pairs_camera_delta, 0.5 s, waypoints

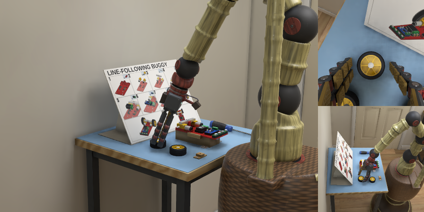R 5 114 1624, -33 90 29, 21 -23 95, 77. Camera 534, 1 -97 -24

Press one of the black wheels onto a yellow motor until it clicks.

position x=-3 y=+7 z=+2 rotation rx=+0.1 ry=-0.1 rz=+0.1
